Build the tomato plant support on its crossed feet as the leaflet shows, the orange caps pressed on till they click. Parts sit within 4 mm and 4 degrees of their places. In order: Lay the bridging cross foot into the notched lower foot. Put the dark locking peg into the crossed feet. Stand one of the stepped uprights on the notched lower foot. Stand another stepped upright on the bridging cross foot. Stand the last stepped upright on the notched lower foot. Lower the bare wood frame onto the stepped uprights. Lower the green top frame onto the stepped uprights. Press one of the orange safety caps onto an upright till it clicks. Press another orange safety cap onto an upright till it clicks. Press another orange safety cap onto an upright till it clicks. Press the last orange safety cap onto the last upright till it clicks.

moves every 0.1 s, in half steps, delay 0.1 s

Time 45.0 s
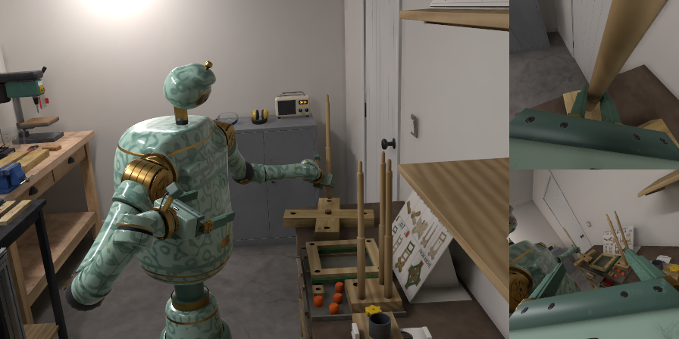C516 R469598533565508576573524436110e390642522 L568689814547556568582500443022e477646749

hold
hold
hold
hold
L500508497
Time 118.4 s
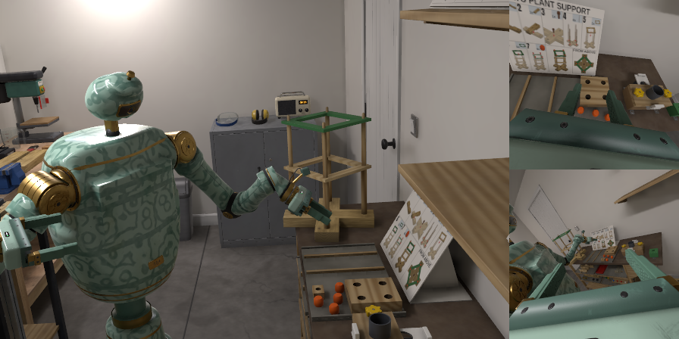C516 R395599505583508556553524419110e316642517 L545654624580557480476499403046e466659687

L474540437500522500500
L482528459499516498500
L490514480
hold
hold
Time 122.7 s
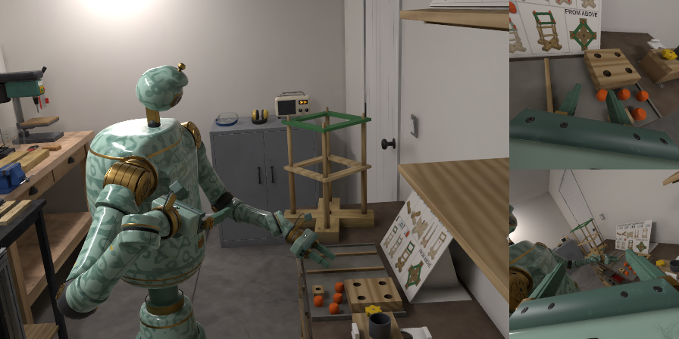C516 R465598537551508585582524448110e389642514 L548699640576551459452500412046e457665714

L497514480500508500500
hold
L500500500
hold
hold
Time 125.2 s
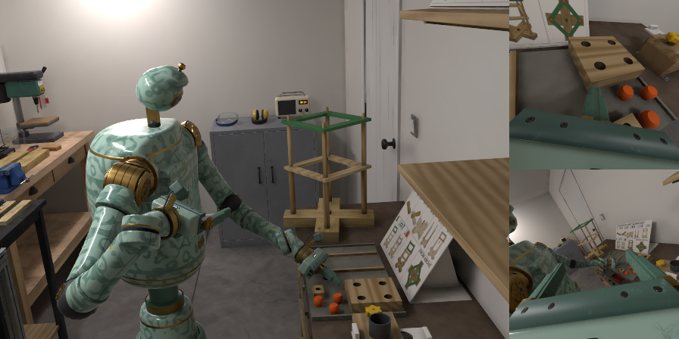C516 R465598537551508585582524448110e389642514 L554708634574550455448500415000e462665707

L513402555500494500500
L515402558500494500500
L518402561500492500500e513470552
L517404564500492500500e513470548
L518406566500492500500
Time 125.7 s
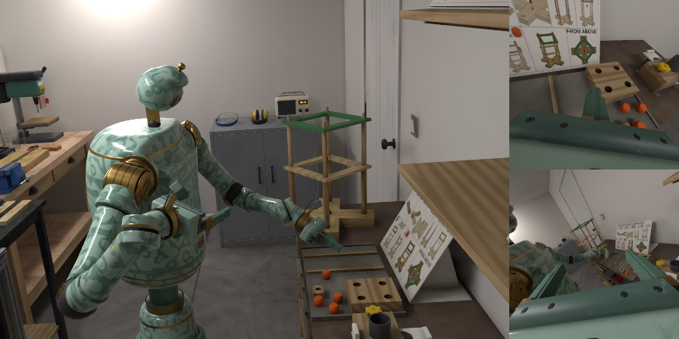C516 R465598537551508585582524448110e389642514 L557683647576550459453500412000e466658722

L520406567500490500500
L520408567500490500500
L520408567500490500500
L521408566500490500500e517456537
L522410568500488500500e518456531
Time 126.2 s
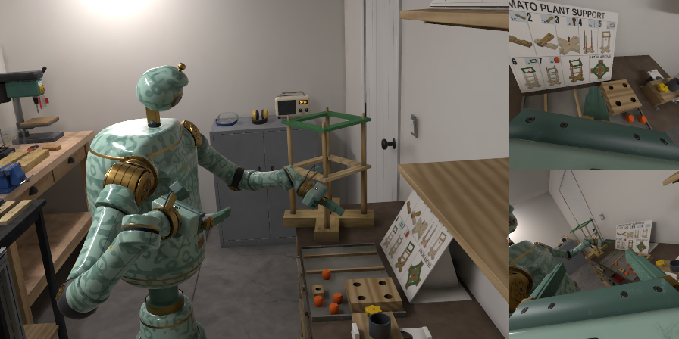C516 R465598537551508585582524448110e389642514 L562656666580550466461500408000e471645737

L524412569501486502500e518454529
L525412571501486502500e519452526
L528412572500484500500
L530414572502482499500
L534416574502478499500
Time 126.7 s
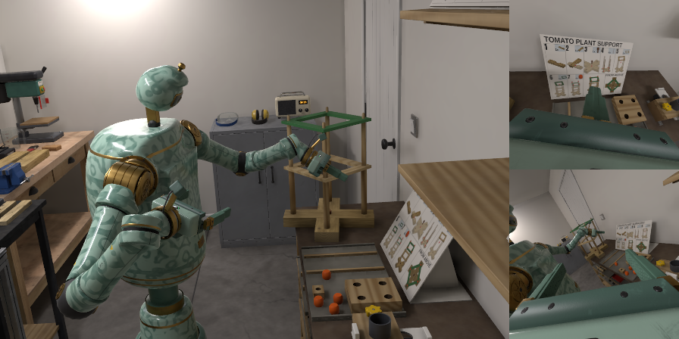C516 R465598537551508585582524448110e389642514 L568635683583550475472499404000e475635743

L537418577500476500500
L533420580500476500500
L530422582500474500500
L527424584500474500500e524464495
L525426588500476500500
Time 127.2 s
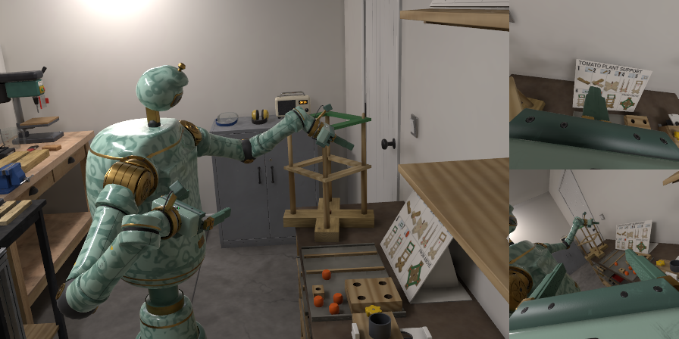C516 R465598537551508585582524448110e389642514 L577611706586551496495500400000e482622745

L522434595500476500500
L520444602502474499500
L519456607502474499500
L519466610502474499500
L517476614502474499500
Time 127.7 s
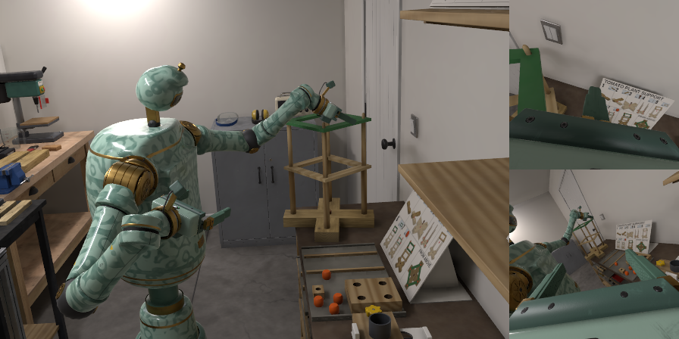C516 R465598537551508585582524448110e389642514 L583597729585551513515500401000e484614746

L518484616502476499500
L517490614500476497500
L514496607500478497500
L510500582502482499500
L507500554502488499500
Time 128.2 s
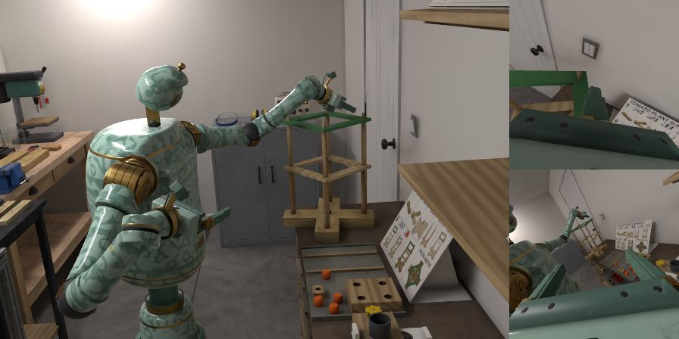C516 R465598537551508585582524448110e389642514 L587593762580550532537499407000e484607747

L504500526
L501498512
L499500506500498500500
hold
hold
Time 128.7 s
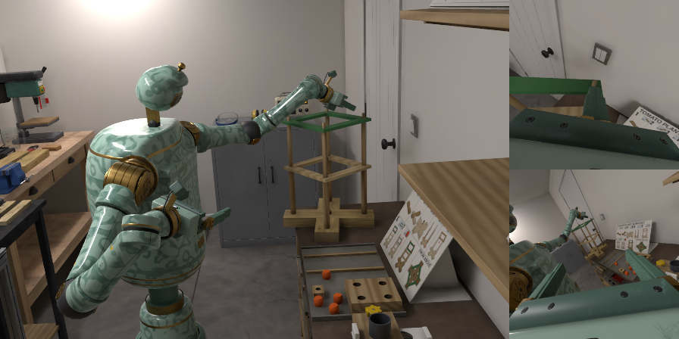C516 R465598537551508585582524448110e389642514 L588593767579550536541500409000e485607747

hold
hold
hold
L499500498
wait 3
L492496469500504500540
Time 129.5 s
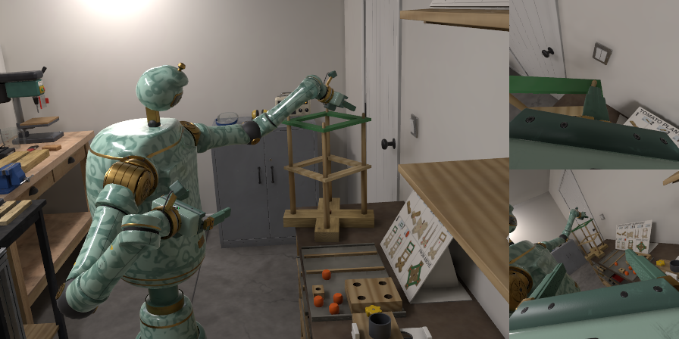C516 R465598537551508585582524448110e389642514 L588594767579550536541500409000e485607747

L486494436500506500540e504514495
L480496408500510503540e503522490
L476502393500512503500
L473510388500514503500
L470520388498514501500
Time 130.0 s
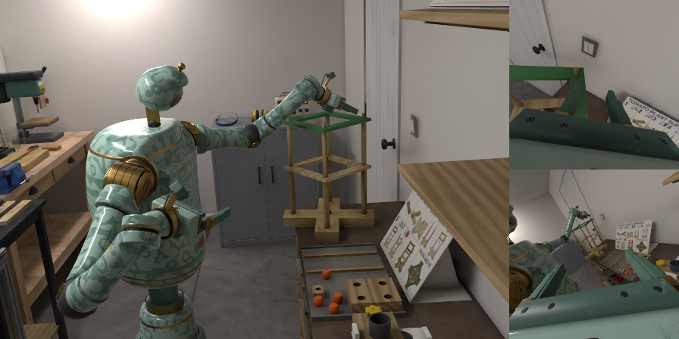C516 R465598537551508585582524448110e389642514 L584593749581551531535500406046e485611746

L468532392498516501500
L466542393500518503500
L464552400500518503500
L463562408500518500500
L461574417500518500500
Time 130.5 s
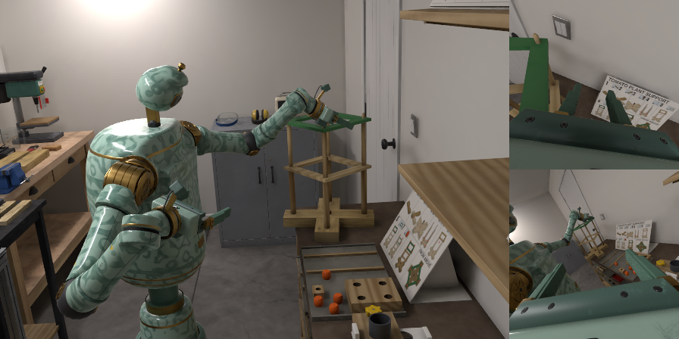C516 R465598537551508585582524448110e389642514 L576602722584551519522500402046e484618745

L460584425498518501500e470544507
L462590434498520501500e464546509
L464592440499518498500e460544510
L463594446499518498500e458540511
L461594447500518500500
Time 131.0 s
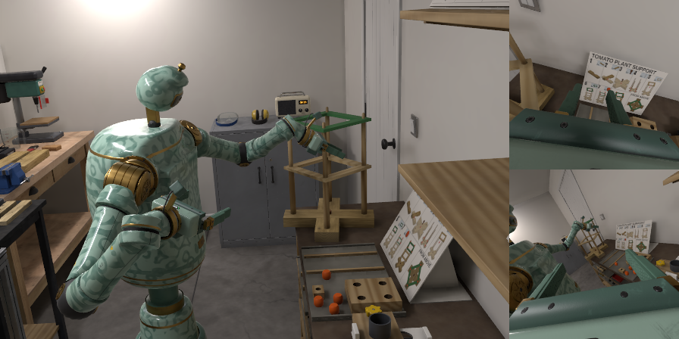C516 R465598537551508585582524448110e389642514 L566624702586551505506500400046e475629747

L462596448500518500500
L464594447500516500500
L464594444500516500500
L465592442500518500500
L464592440499518498500
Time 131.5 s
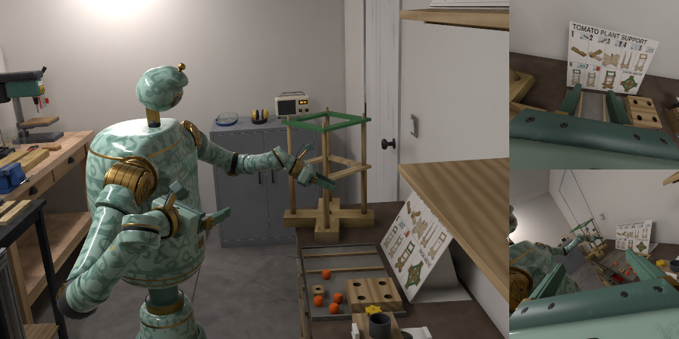C516 R465598537551508585582524448110e389642514 L556652687586550491489500401046e464641747

L464592440500518500500e469544478
L464592440500516500500
L465592442500516500500
L465592442500518500500
L466592443500518500500
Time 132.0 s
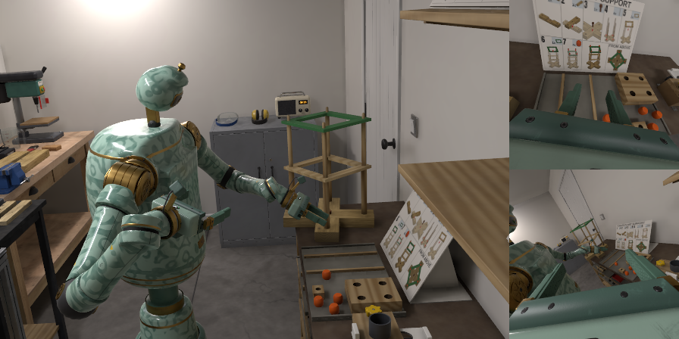C516 R465598537551508585582524448110e389642514 L547674672584550479475501403046e458650742

L465592446500516500500
L468586449500514500500
L473568460498512501500
L483546473498510501500
L491524487
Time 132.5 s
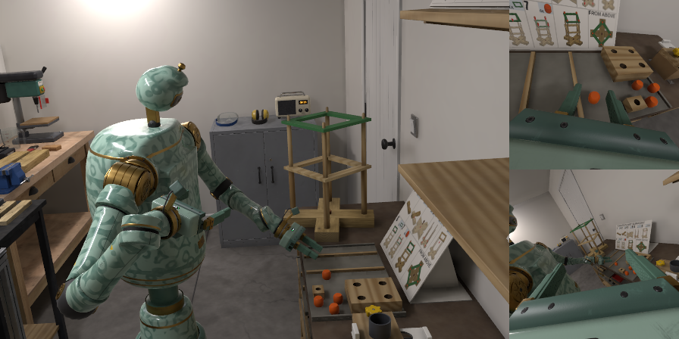C516 R465599537551508585582524448110e389642514 L539697659580550467462501408046e453658734

hold
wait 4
L501498502
hold
hold
hold
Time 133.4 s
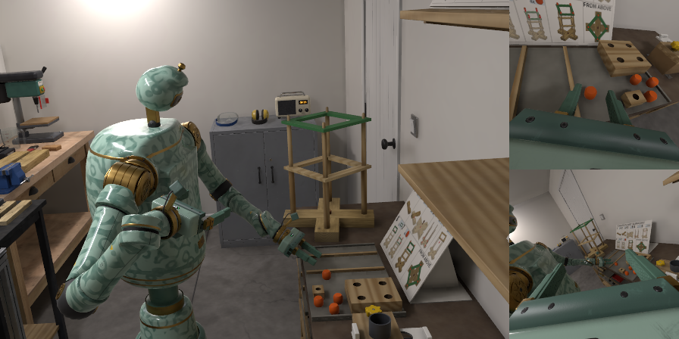C516 R465598537551508585582524448110e389642514 L538700657579550465460500408046e453658733

L516516495
L532534489499500498500
L537546486
L531548488
L520540493
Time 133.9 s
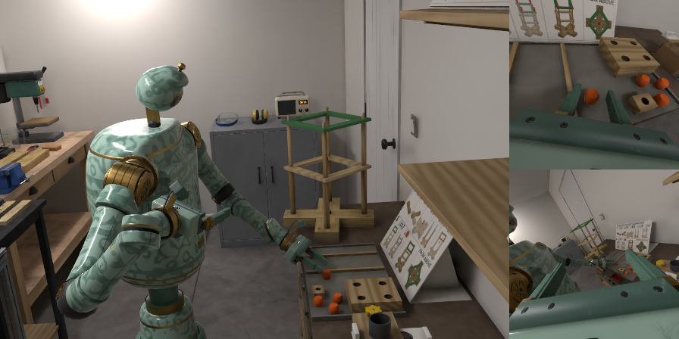C516 R465599537551508585582524448110e389642514 L545709655580550465460500408046e456661726

L509528496
L503516500
hold
hold
L498498501500500500460
L500500500500500500460
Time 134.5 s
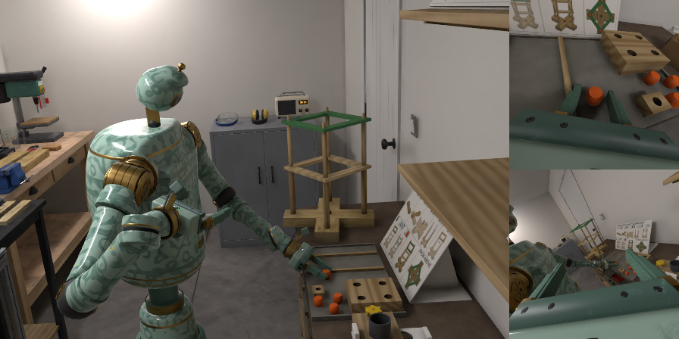C516 R465598537551508585582524448110e389642514 L547713655580550465460500408046e456662724

L500500500500500500460
L500500500500500500490
L500496500500500500490
L498472501500500500490
L502444506e507486522
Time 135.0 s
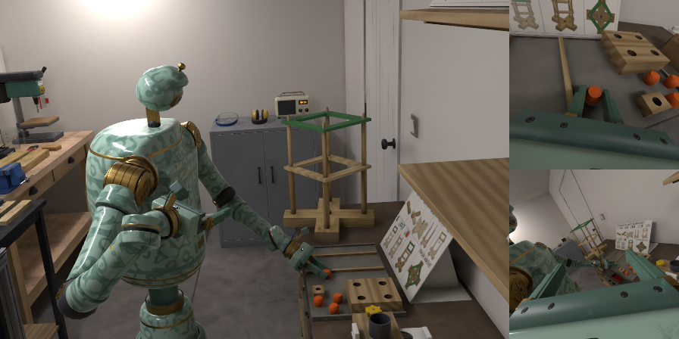C516 R465599537551508585582524448110e389642514 L547712655580550465460500408029e456662724

L513420521500496500500
L523404535500492500500
L530400545500488500500
L534402550500488500500
L536402553500488500500
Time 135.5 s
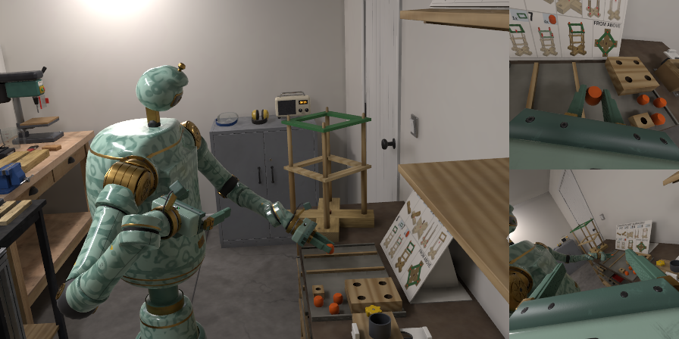C516 R465598537551508585582524448110e389642514 L551689662582550470466500406029e460655733

L535404554500486500500
L535404554500486500500
L536406553500486500500
L537404554502486499500
L539406556502486499500
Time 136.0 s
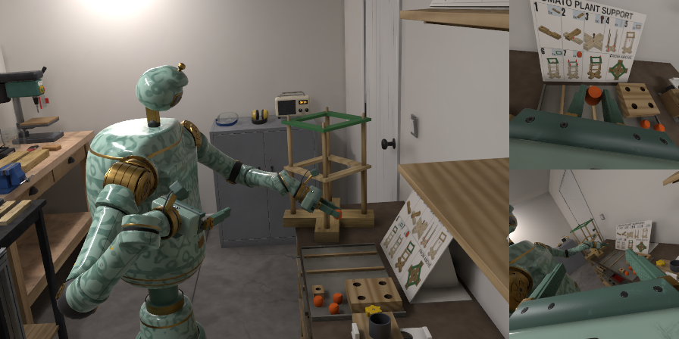C516 R465598537551508585582524448110e389642514 L561664676585550481478500403029e467644741

L539406556500484500500e524466509
L540404555500482500500
L539406553500482500500
L540406555500482500500
L540406558500480500500
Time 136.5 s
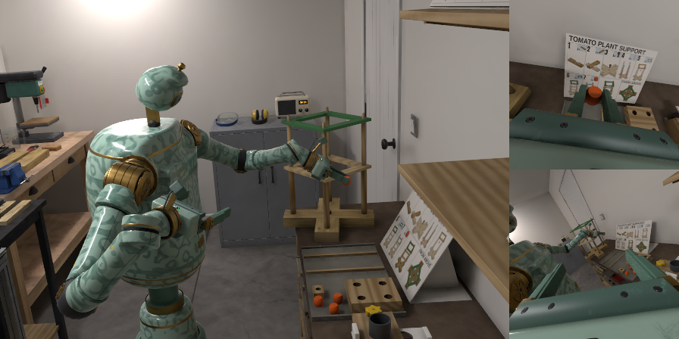C516 R465598537551508585582524448110e389642514 L571639691587550493492500400029e474634744

L538406559500478500500
L536410563500478500500
L534412567500478500500
L532416574500478500500
L529420580500478500500
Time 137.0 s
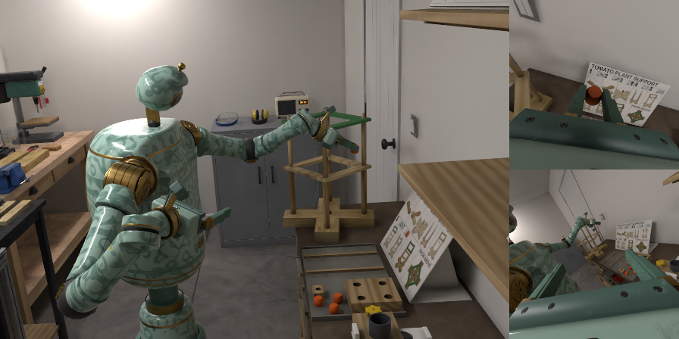C516 R465598537551508585582524448110e389642514 L581615708586550510512500401029e483623742

L525428588502480499500
L521436596502482499500
L517448604502482499500
L514458607500482500500e501474509
L509468610500484500500e497478512
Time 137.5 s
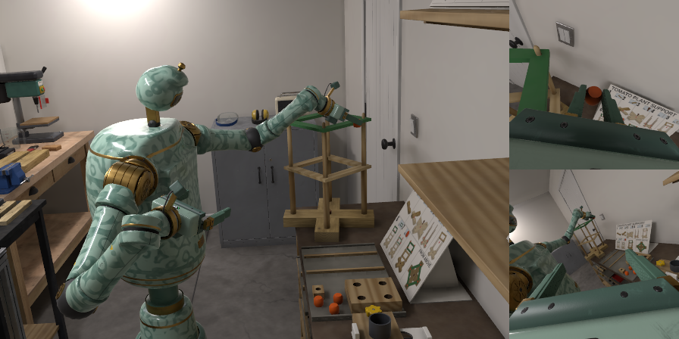C516 R465599537551508585582524448110e389642514 L587597736582550526530500405029e487612743

L507476614502486499500e490480517
L504484614502488499500
L501490606502488499500
L500494582
L499498553500494497500
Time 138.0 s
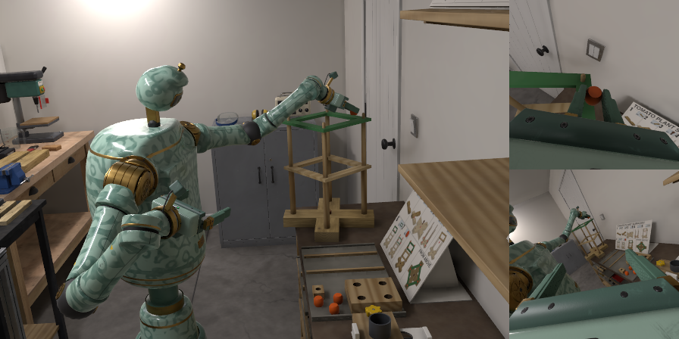C516 R465598537551508585582524448110e389642514 L588593763579550535540500408029e485607747

L500500527
L500500510500498500500
L500498503
hold
hold
L520498510
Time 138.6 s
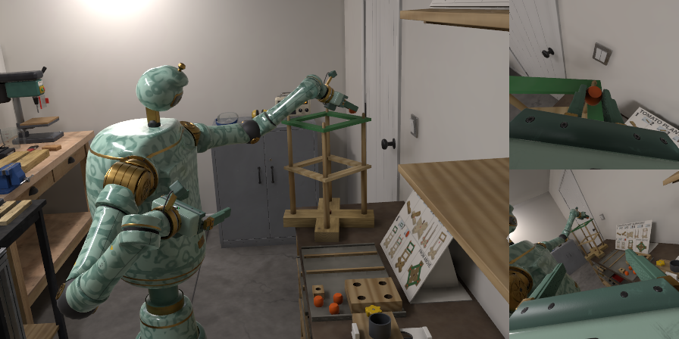C516 R465598537551508585582524448110e389642514 L588593767579550536542500409029e484606747

L541498519
L555498521501502502500
L553498521
L533506515
L512518506
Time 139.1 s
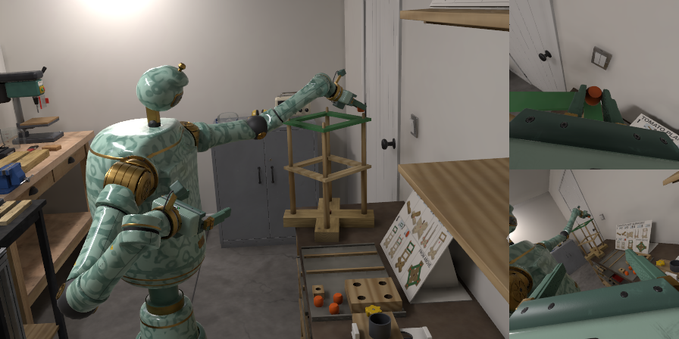C516 R465599537551508585582524448110e389642514 L598594771579551535541500409029e492599740

L501528502
L498530501
L501526502
L504520502
L504522502
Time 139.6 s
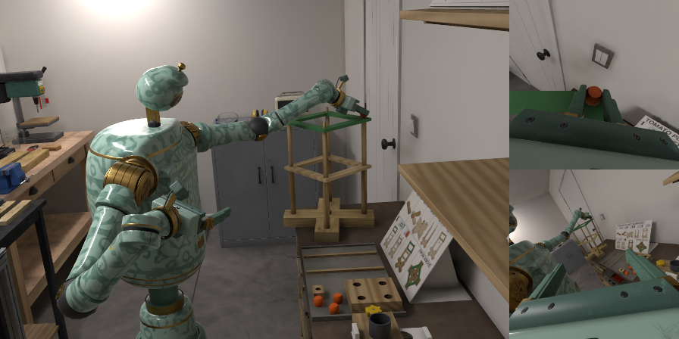C516 R465598537551508585582524448110e389642514 L600599772579549536541500409029e492602740

L507526502
L506528505
hold
hold
hold
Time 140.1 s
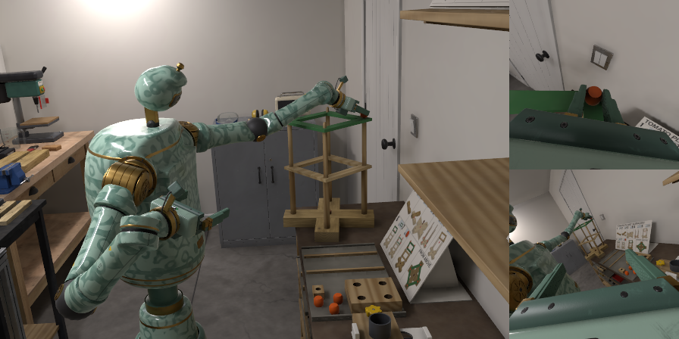C516 R465599536551508585582523448110e389642514 L600599772580547536541500409029e491603740

L504516505
L502504503
L501494502
L497486500
hold
L496492498
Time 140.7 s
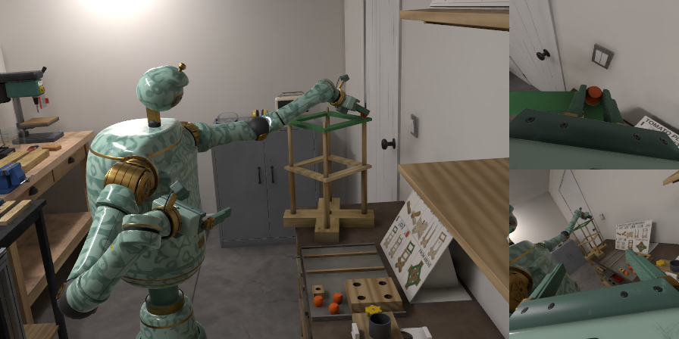C516 R466598537551508585582524448110e389642514 L600598772579550536541500409029e492601739

hold
hold
L500492500
L500484500
L500486500
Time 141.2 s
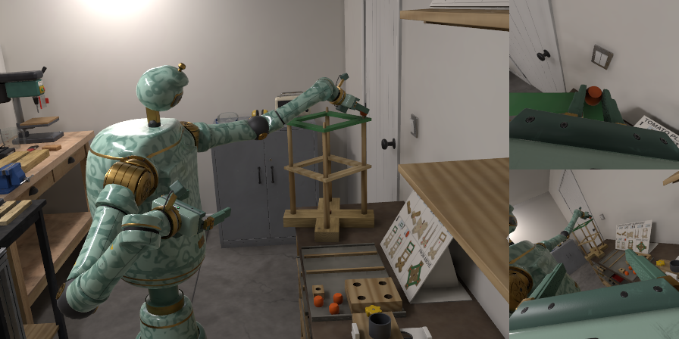C516 R465598537551508585582524448110e389642514 L600597772579550535541500409029e492601739

hold
L498500501
hold
hold
hold
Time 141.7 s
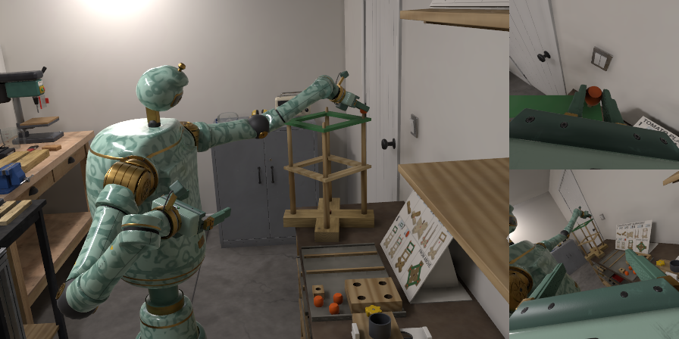C516 R465598537551508585582524448110e389642514 L600595772579550535541500409029e493599739

hold
L498486501
L497474500
L488472494
L476480488
L462494486
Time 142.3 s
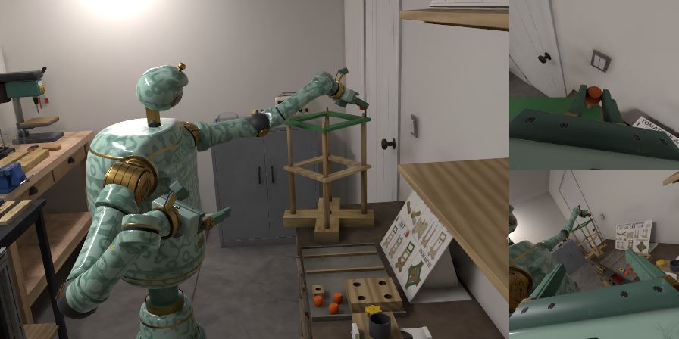C516 R465598537551508585582524448110e389642514 L599592771579550535541500409029e493598739

L455502483
L461506484
L472504488
L484502492
hold
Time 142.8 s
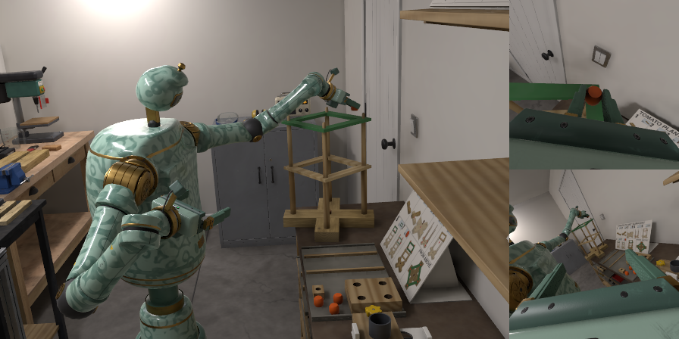C516 R465598537551508585582524448110e389642514 L589591767579550536541500409029e486605746

L497500500
hold
hold
hold
L521502509
L543504518500498500500
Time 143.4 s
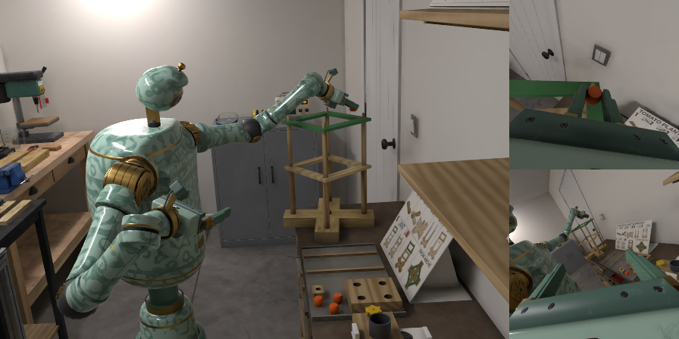C516 R465598537551508585582524448110e389642514 L589592767579550535541500409029e486605746

L553508521
L550510521
L529516513
L510522503
L498528501
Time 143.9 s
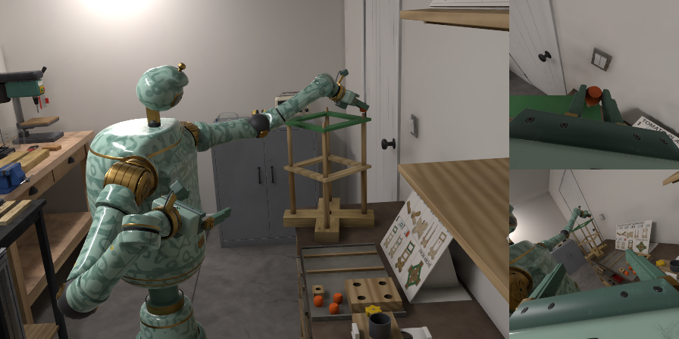C516 R465599537551508585582524448110e389642514 L600594772579550536542500409029e493599738

L498528501
L501524502
L504522502
L504524502
L506528505
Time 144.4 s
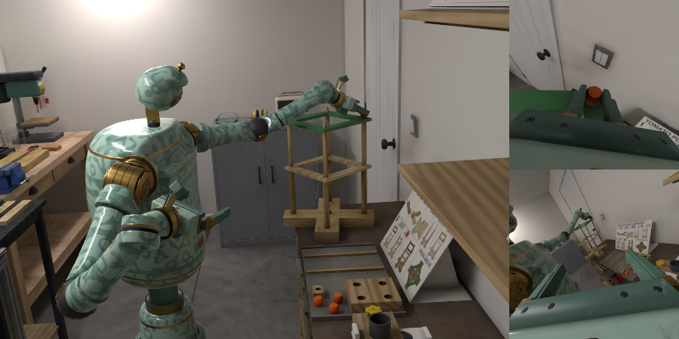C516 R465598537551508585582523448110e389642514 L600599772579549536542500409029e492603740

L509530506
hold
hold
hold
L504518505
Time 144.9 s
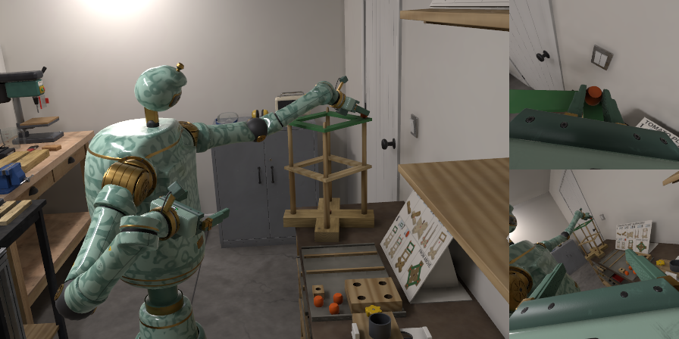C516 R464599536551508585582523448110e389642514 L600599772580547536542500409029e492603740

L500506503
L498496501
L497488500
L497486500
L497490500
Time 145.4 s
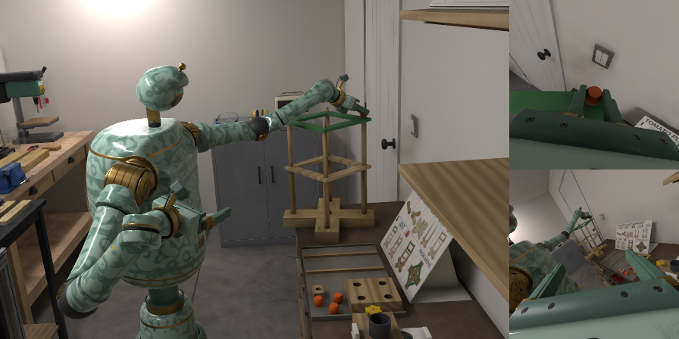C516 R465598537551508585582524448110e389642514 L600598772579550536542500409029e492602739

hold
L500500500
hold
hold
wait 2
L500492500
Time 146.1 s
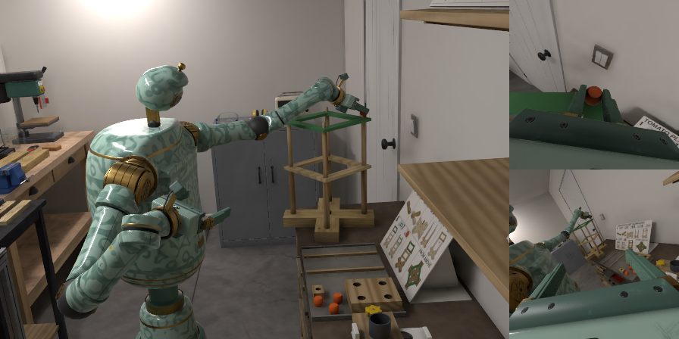C516 R465598537551508585582524448110e389642514 L599597772579550536542500409029e492601739

L500486500
L498488501
L498494501
hold
L500498500
hold
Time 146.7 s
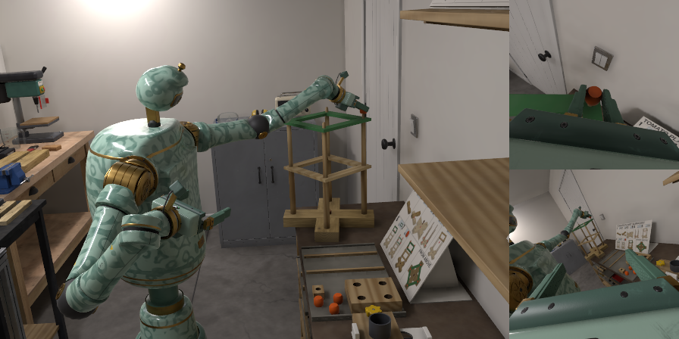C516 R465598537551508585582524448110e389642514 L599596772579550536542500409029e493600739

hold
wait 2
L498486501
L497474500
L488472494
L475480489
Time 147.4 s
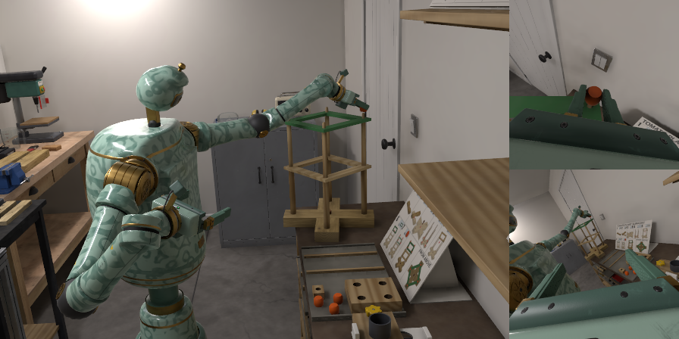C516 R465598537551508585582524448110e389642514 L599593772579550536542500409029e493598738

L462494486
L455504483
L461506484
L471504487
L484502492
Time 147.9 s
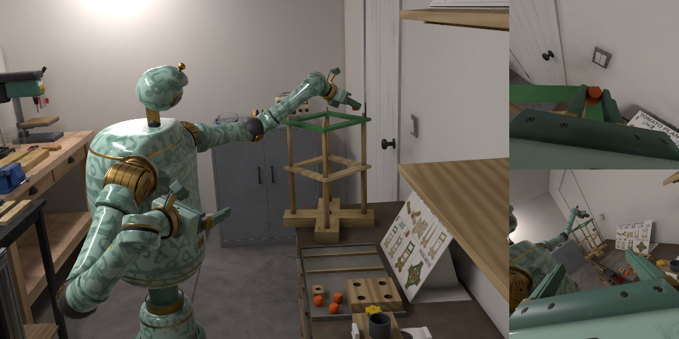C516 R465598537551508585582524448110e389642514 L591591768579550536542500409029e487604745

hold
L497500500
hold
hold
hold
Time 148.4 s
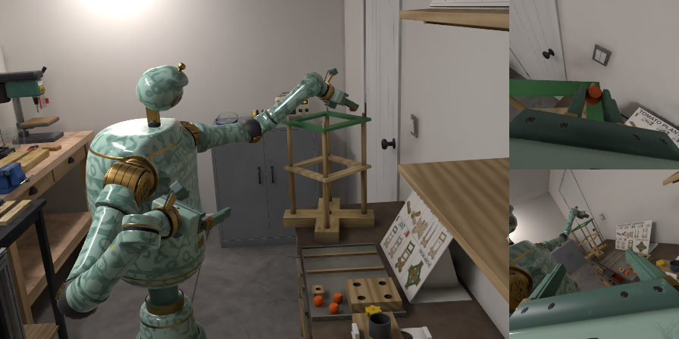C516 R465598537551508585582524448110e389642514 L588591767579550536542500409029e486605746

L521502509
L543504518499500498500
L553508521
L550512521
L529516513
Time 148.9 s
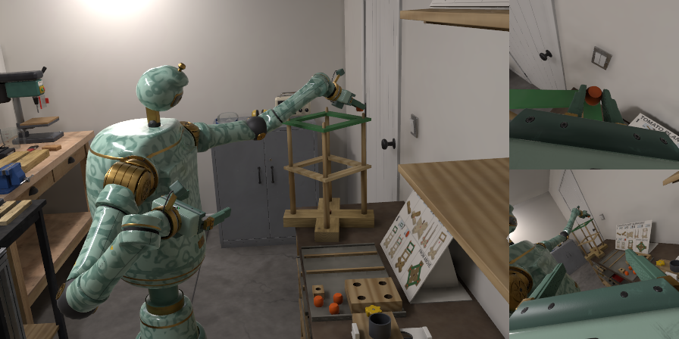C516 R465599537551508585582524448110e389642514 L597593771579550536541499409029e490602741

L508522504
L498528501
L498528501
L503524500
L504520502
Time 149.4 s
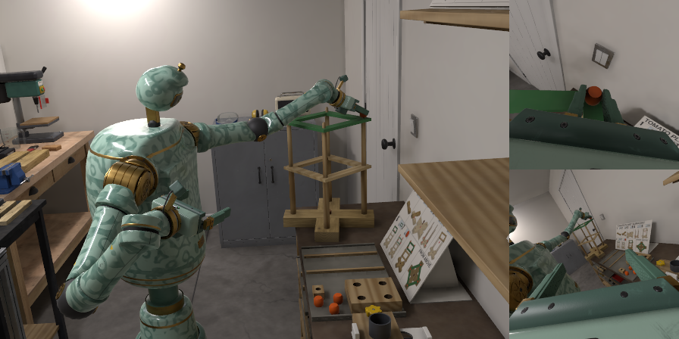C516 R465598537551508585582524448110e389642514 L599599772579549536542499409029e492602740

L505524504
L506528505
L508530504
hold
L506530505
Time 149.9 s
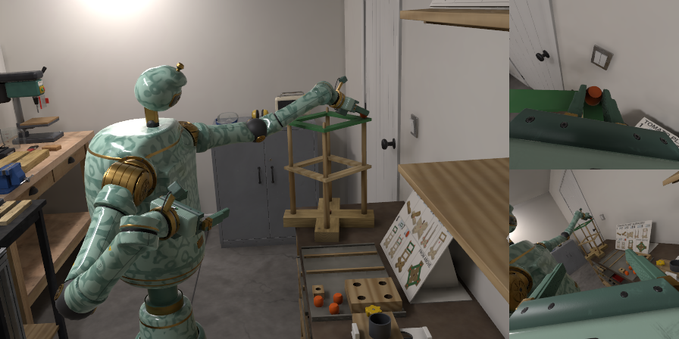C516 R464599536551507585582523448110e389642514 L600599771581547536542499409029e491604740

hold
L505528506
L504518505
L501506504
L501496502
L498488501
L496486498
